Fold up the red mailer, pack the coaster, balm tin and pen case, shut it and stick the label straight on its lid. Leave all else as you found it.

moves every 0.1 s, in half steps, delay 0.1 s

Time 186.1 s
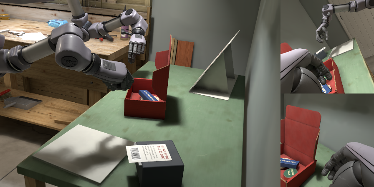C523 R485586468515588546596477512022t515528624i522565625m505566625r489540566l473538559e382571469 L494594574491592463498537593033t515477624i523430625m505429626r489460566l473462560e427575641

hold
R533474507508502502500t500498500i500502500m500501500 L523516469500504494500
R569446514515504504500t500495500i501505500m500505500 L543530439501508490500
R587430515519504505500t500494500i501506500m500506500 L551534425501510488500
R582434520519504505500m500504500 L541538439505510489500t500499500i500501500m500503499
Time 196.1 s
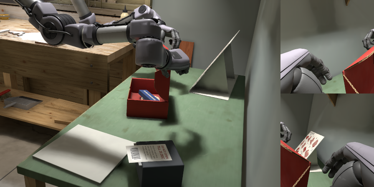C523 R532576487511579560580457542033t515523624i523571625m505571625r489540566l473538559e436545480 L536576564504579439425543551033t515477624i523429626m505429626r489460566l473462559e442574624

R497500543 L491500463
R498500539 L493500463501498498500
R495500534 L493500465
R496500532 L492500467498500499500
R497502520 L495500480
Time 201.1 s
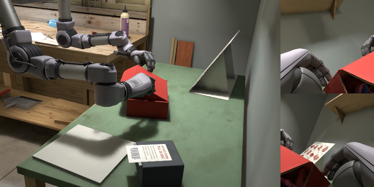C523 R507600496539566565562430534025t515528624i522567626m505567626r489540566l473537560e401572484 L513601557529567432441569542025t516474625i522433625m505434626r489460566l473462559e408582623

R427458485504500485500t500489500i501510500m500510500 Li500502500
R420450504503498482500t500489500i501511500m500511500
R421452524502496484500t500489500i501511500m500511500 Lt500499500
R436462539502496486500t500492500 Li500502500
R468482529
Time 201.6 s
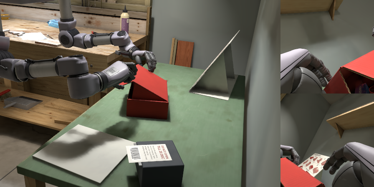C523 R489589497546560566552422534054t515512624i524582626m505582626r489540566l473537560e382576480 L513601557528567431442569543023t515472625i522434625m505434626r489460566l473462559e409582624

R491494512501500496500 Li500503500
hold
R500500500
Li500503499
R497498518499500498500 L500500500
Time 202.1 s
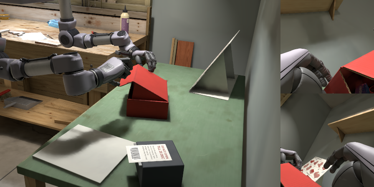C523 R487587499548558566550420534059t515510624i524584626m505584626r489540566l473537560e377577481 L513601557529567431442569543023t515472625i522434626m505434626r489460566l473462559e409582624

R492496554498502493500 L500502500
R493498581498502491500
R500504585498502491500 L498502501
R508508572
R510510556499500498500
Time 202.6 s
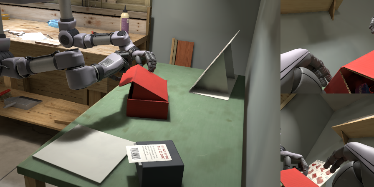C523 R487587517553556564545418534059t515510624i524584626m505584626r489540566l473537560e376581500 L513601557529567431442569543023t515472625i522434625m505434626r489460566l473462559e409582623

R513514545 L509492498503504505500t500496500i500501500m500504500
R514516539 L526474497507512514500t500495500m500506500
R513512530 L546462490509518519500t499495500m500506500
R508504517 L560468479511520520500t500494500m500506500
Rt500499500 L564488461513520520500t500494500m500506500
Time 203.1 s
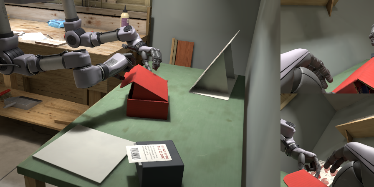C523 R490590526553556564545418535059t515510624i524584626m505584626r489540566l473537560e379582510 L520596555515573433440560552015t515468625i522435625m505441626r489460566l473462559e418581622

L570506446512522518500t501494500m500506500
L572516439513522514500t500494500m500506500
L571522434513520514500t500494500
L559532435511516511500t500495498i500503499m500503498
L540548436507510506500t502485494i499510498m500508496r500500498l500500499
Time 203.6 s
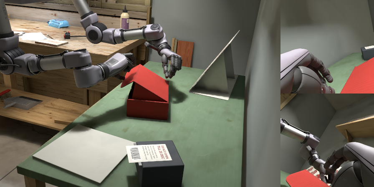C523 R490590526553556564545418535059t515509624i524584626m505584626r489540566l473537560e379582510 L538601539489580442444544571001t515458625i522436625m505449626r489460566l473462559e454567603

L520560441503504503500t504473486i499516495m500514492r500500497l500500497
L505560452t504469483i499516494m500516490r500500497
L495550464t502482490i499509496m500509494r500500497l500500498
L489538478t500493496i500505498m500501499r500500497l500500498
R504504499 L489522489t500503501i500502500m500495504r500500497l500500498
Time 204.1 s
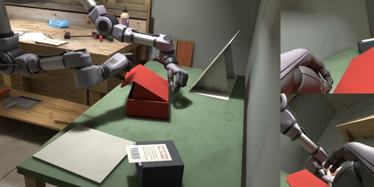C523 R490590526553556564545418535059t515509624i524584626m505584626r489540566l473537560e380582510 L540613527486581443445542572000t516447620i522440624m505459620r489460562l473462556e463558595

R515512500 L493510496t499508503i500499501m500493505r500500497l500500498
R523518500 L496506499502500501500r500499497l500499498
R525520500 Lt498507502r500499499
R525518498t498500501 Lr500499501
R527518499 Ll500500501
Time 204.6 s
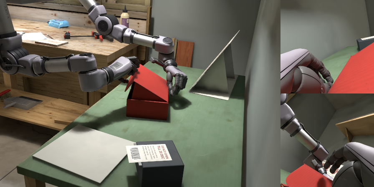C523 R495594526553556564545418535060t516509624i524584626m505584626r489540566l473537560e384581509 L540615526487582444445541573000t517450621i522438625m505456622r488459558l473461553e462557593

R521518497t499503500i500498500m500497500
R511516499i500496500m500495500 Li500501500r500500501
R501516498t499508500m500495500
R498516499t499504500i500496500m500496500 Li500502500r500501501
R498516499t499504500i500497500 Li500502499
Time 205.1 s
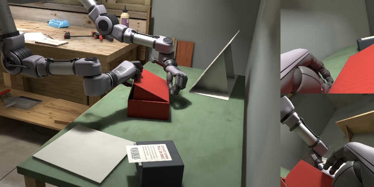C523 R498597525553556563545418535055t516510625i523580626m505579626r489540565l473538560e388580508 L540615526487582444445541573000t517450621i522438626m505456622r488458560l473461554e463557593

R498522499
R491522495500500506500i500501500m500502500
R482516491499502520500t498504500r500499501 Lt499507502m500495503
R476512483496504532500
R480512476495506534500r500499501
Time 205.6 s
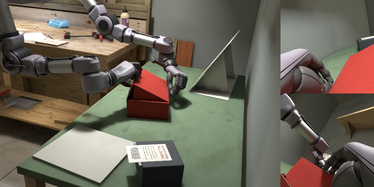C523 R496599523547565560554425538050t515514625i523579626m505580626r489541565l473539562e386581510 L539615527486582444445541573000t517452621i522439625m505455623r489459560l473461554e462557593

R488516474496508532500r500499501l500499498
R494528478498506524500r500498501
R495542486500504516500l500499498 Lt498510502i500499500m500495502r500501506l500501505
R497542495t500500499i500498499 Lt498506502i500503500
R502534499r500501500
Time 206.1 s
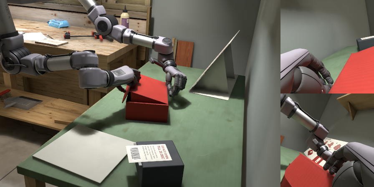C523 R494606519537574555568438538051t515514625i523579626m505580626r489539566l473538559e386581509 L539615526487582444445541573000t516456622i522440625m505452625r489460565l473462558e462558593

R500532500m500499500 Lt499504501
R500530500 Lt499502501i500503501
R500528500m500498499 Li500503500
R500522500t499502500 Li500505500
R500516500m500498500 Lt499501501i499505500
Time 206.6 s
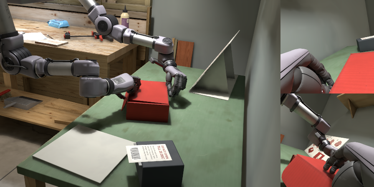C523 R494612518538574556568437537053t518514624i523579625m505584625r489540566l473538559e386581508 L539615526487582444445541573000t516457623i521445625m505450625r489460566l473462559e462557593

R501514502t498507500i500497500m500494500r500500499 Lt499503500i500501499m500501499
Rt497507500r500500498l500500498 Lt500500499i500502498m500502499r500500498l500500498
Rr500500497 Lt500499499i500502498r500500497
R503512503499500502500l500500498 Li500503500r500500497l500500497
Rr500501498l500501498 Lr500500497
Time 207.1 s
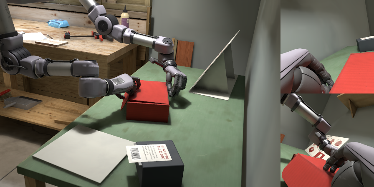C523 R493612518537574556568437538052t519515624i523578625m505586625r489540563l473538557e386581508 L539615526486582444445541573000t515457622i521446625m505451625r489460564l473462557e462557593

L499502498r500499498
L499502489498496499500i500502499r500499498l500499499
R501510504502498492500i500499500m500493499 L498502483498494499500
R493502504508494479500t496501500i500502501m500495500r500499501l500499501 L497500481
R490492506512494472500t496496500i500505500m500498500r500499503l500499503 L494500478500498500500
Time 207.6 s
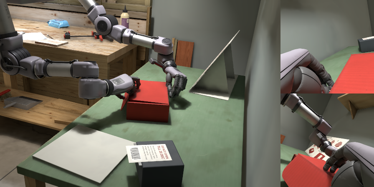C523 R493612518540571558563433538050t519516624i523578625m505582625r489541562l473538556e385581506 L539615524488581443443541571000t515457623i521446625m505451625r489459561l473461555e462557592

R493480504512494472500t496491500i501509500m500505500r500499504l500499503 L492502477
R495472503509494475500t497491500m500506500 L493502481
R496466501506496479500l500500501
R499464502504496485500t498498500i500501500
R502464501503496490500t498498500i500502500m500503500
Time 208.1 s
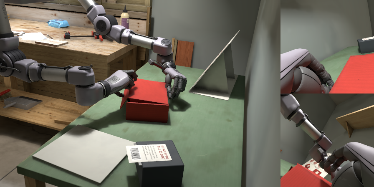C523 R492604519550558564547419536069t516503624i524587625m505587625r489540566l473537559e383581501 L538615521488581443443541571000t515457623i521446625m505451625r489459561l473461555e461557590

R504464499502496494500
R504464501501498496500t497500500i500502500
R506464502
R506464500t498502500
R508464500t498503500
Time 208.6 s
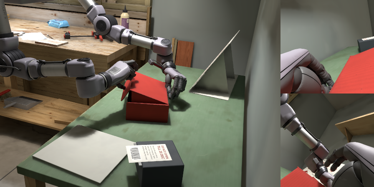C523 R493594519551556565545418536073t515501624i524589625m505590625r489540566l473538559e383581501 L538615521488581443443541571000t515457623i521446625m505451625r489459561l473461555e461557590

R508466500t498503500
R506474500t498504500
R502488501
R502496501t499503500
hold
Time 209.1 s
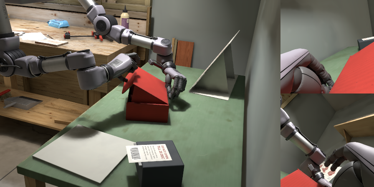C523 R494588519551556565544418536070t514505624i524589625m505590625r489540566l473538559e384581502 L538615521488581443443541571000t515457623i521446625m505451625r489459561l473461555e461557590

hold
R509512498501498498500
R519524497t500503500i500498500m500498500
R522528496t500504500
R518526496t500511500i500494500m500495500r500501498l500500499
R509526498t500524498i499488500m500489499r500500497l500500497
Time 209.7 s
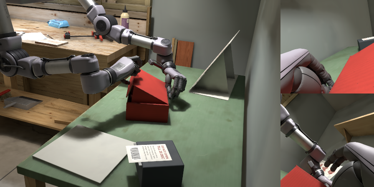C523 R497592518551556566544418536067t516506624i524588625m505588625r489540566l473538559e387580500 L538615520488581443443541571000t515457623i521446625m505451625r489459561l473461555e461557590

R502524499t500528496i499486499m500486498r500500497
R498520499t501535491i499481497m500481496r500500497l500500497
R498516499t500530490i499482496m500483496r500500497l500500498
R498516499t496483502i501506501m500505502r500500503l500500502 Lt501500500
R499514498t494472505i501511502r500500505
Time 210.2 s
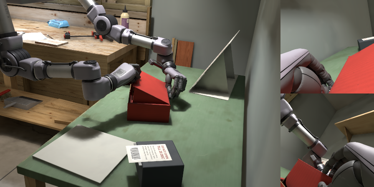C523 R497597518551556566544418536013t520538620i522568624m505566621r489540562l473538556e388580499 L538615521488581443443541571000t514457623i521446625m505451625r489459561l473461555e462557590

R499514498t493468504i501512502m500512503l500500504
R498512499t494480501i500504501m500504501
R498510499t496491500i500499500l500500501
Rt501505500
Rt501507500
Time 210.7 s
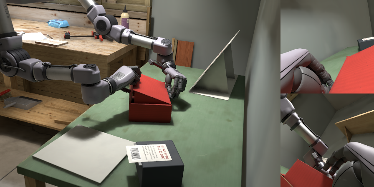C523 R497600517551555566543417536056t513507625i523578626m505578625r489540566l473538560e388580499 L538615521488581443443541571000t515457623i521446625m505451625r489459561l473461555e461557590

Rt502508500r500499500
Rt501507500
R499500498499498504500t501504500i500502500m500502500
R494496484494496513500t500503499
R487492472491496525500m500501500
